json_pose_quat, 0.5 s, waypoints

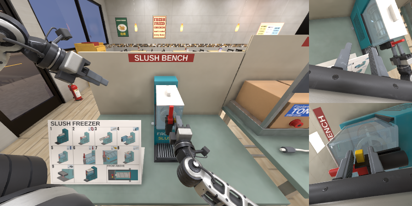R 474 131 253, 87 49 0, -2 4 -100, 30. L 327 392 442, 70 -14 -70, 0 -98 19, 37. Base. Head 30 33. Camera 117 45 581, 73 42 -54, 50 -87 0
{"right": {"position": [0.474, 0.131, 0.253], "rotation": [0.618, -0.603, 0.368, -0.344], "gripper": 0.030}, "left": {"position": [0.327, 0.392, 0.442], "rotation": [0.089, 0.921, 0.038, 0.377], "gripper": 0.037}, "base": [0.000, 0.000, 0.000], "head": [0.523, 0.572]}

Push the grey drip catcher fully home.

{"right": {"position": [0.437, 0.075, 0.253], "rotation": [0.618, -0.604, 0.368, -0.344], "gripper": 0.072}}
